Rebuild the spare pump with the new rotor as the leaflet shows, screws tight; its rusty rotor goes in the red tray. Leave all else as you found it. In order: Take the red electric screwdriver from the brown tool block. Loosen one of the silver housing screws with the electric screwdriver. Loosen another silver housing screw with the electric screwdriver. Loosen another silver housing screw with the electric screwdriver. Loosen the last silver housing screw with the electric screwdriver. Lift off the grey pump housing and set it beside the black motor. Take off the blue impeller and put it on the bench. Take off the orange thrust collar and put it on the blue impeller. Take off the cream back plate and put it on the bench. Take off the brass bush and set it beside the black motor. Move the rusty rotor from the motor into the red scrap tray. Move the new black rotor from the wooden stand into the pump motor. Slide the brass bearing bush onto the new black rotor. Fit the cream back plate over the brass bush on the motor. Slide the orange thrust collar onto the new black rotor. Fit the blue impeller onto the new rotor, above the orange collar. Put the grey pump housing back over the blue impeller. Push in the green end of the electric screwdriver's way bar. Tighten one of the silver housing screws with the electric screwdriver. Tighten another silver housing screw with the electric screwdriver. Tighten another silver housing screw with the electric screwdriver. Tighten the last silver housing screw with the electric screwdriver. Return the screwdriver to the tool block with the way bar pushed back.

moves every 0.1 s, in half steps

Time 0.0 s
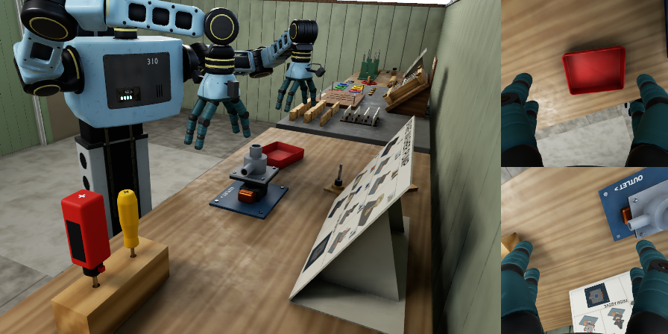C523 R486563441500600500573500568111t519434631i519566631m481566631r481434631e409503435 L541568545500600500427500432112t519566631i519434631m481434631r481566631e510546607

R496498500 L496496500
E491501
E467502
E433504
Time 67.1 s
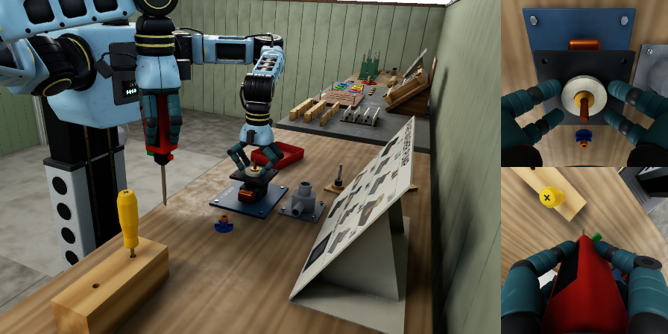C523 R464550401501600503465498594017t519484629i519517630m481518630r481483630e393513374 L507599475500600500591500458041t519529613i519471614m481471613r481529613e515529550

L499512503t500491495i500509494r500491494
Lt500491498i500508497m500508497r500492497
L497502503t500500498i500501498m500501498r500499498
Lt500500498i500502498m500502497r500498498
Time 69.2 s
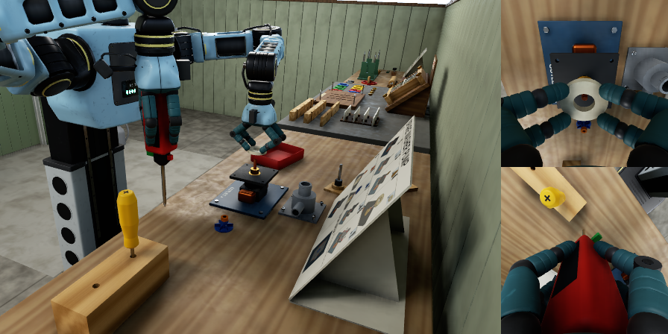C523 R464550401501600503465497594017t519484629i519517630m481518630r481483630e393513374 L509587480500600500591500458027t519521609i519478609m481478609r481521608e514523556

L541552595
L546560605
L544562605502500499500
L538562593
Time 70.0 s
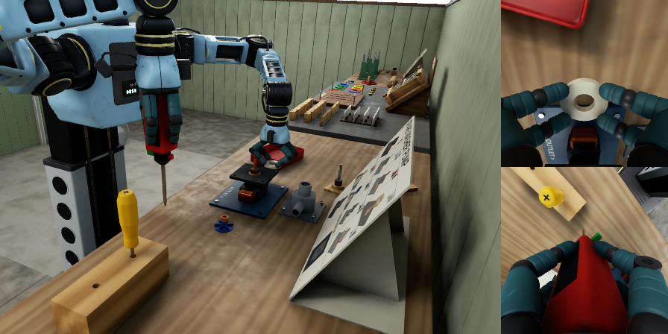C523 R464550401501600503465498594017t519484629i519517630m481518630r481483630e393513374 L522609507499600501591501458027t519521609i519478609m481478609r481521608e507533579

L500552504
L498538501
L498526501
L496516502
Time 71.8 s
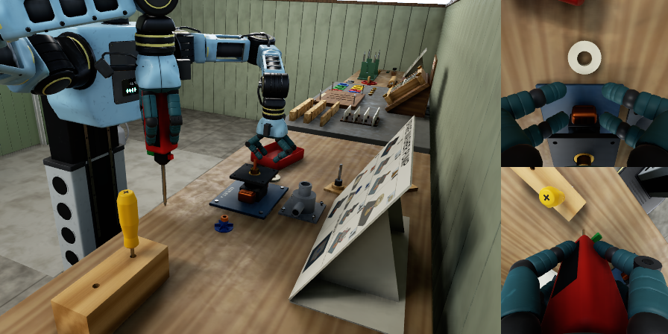C523 R464550401501600503465498594017t519484629i519517630m481518630r481483630e393512374 L518600499500600501591500458032t519524609i519476609m481476609r481524609e510529573

L452446399e527476404
L450448395498500501500e521478400
L453452403e514482406
L457460416
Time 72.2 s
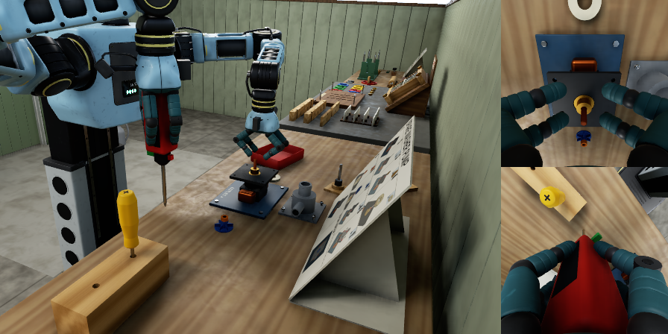C523 R464550401501600503465498594017t519484629i519517630m481518630r481483630e393512374 L510591480500600501591501458032t519524609i519476609m481476609r481524609e514525556

L468476440
L478490462497500499500
L489500481
hold
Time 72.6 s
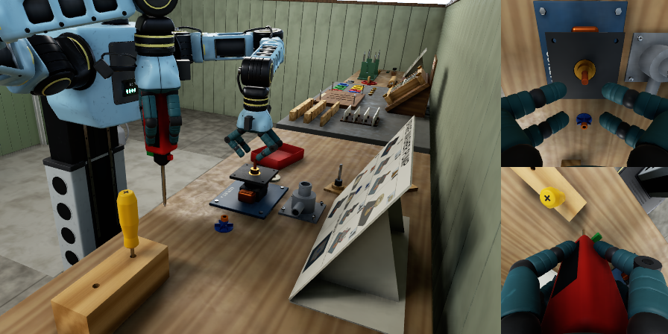C523 R464550401501600503465498594017t519484629i519517630m481518630r481483630e393512374 L505588471500600501591500459032t519524609i519476609m481476609r481524609e514524547

hold
hold
L499514503
L499532503
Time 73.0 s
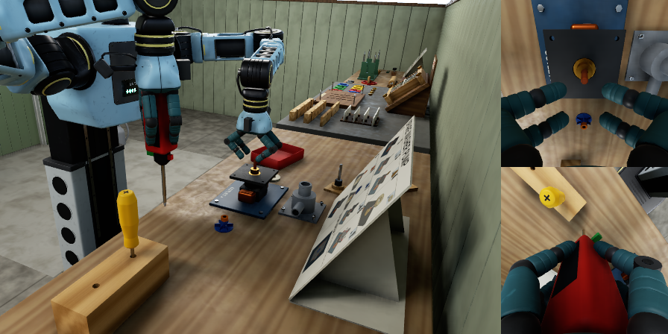C523 R464550401501600503465498594017t519484629i519517630m481518630r481483630e393512374 L505590471500600500591500458032t519524609i519476609m481476609r481524609e514524547

L499546503
L500548504
L499544503
L497538503t500494500i500505500m500506500r500494500
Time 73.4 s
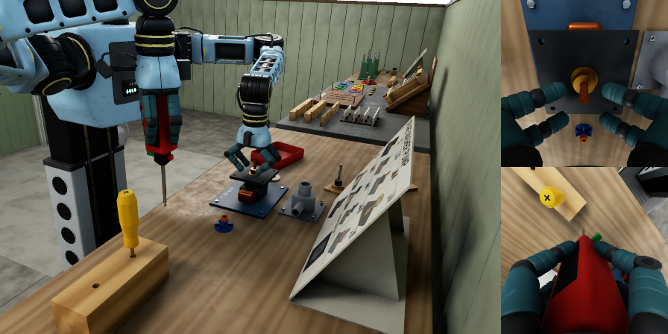C523 R464550401501600503465498594017t519484629i519517630m481518630r481483630e393512374 L505599471500600500591500458031t519523609i519476609m481476609r481524609e515528546

L497526503t500488500i500512500m500512500r500488500
L497514503t500489500i500512500m500512500r500488500
Lt500499498i500503498m500502498r500498498
Lt500499497i500503496m500501497r500499497
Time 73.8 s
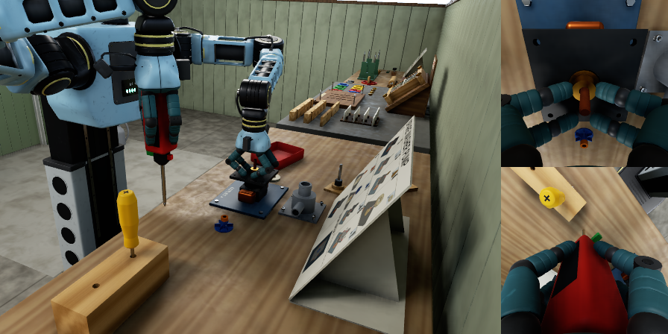C523 R464550401501600503465498594017t519484629i519517630m481518630r481483630e393512374 L505601471500600500591500458018t519517609i519483609m481485609r481514608e515530545

L500502504498500501500t500497496i500506495m500502496r500498496
Li500505497
Lt500495498i500507497m500504498r500496498
L499498503
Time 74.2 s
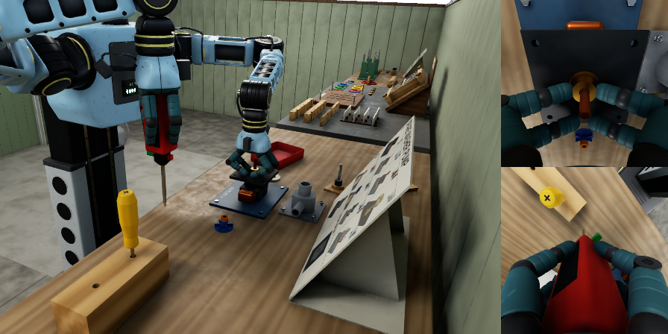C523 R464550401501600503465497594017t519484629i519517630m481518630r481483630e393512374 L505602471500600500591500458017t519516608i519483608m481488605r481511605e515530546

hold
L499496503
L499480503
L499460503t500496499i500506498m500499501r500501501
L499444503t500498499i500504498m500497502r500503502
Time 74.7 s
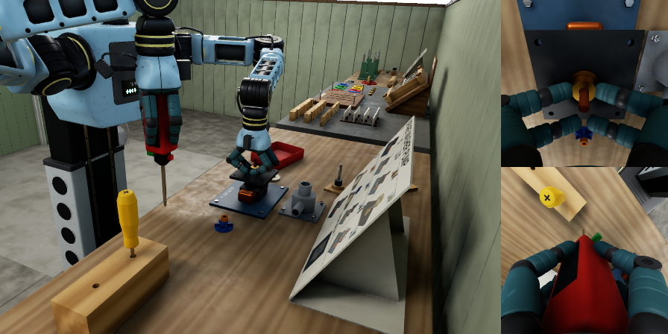C523 R464550401501600503465497594017t519484629i519517630m481518630r481483630e393512374 L505599471500600500591500458017t519516608i519483609m481489605r481510605e515529546

L497436503i500503499r500504503
L499436503i500504498r500502502
L496438502t500497498i500505497r500501500
L485456496i500506496m500501499r500499499
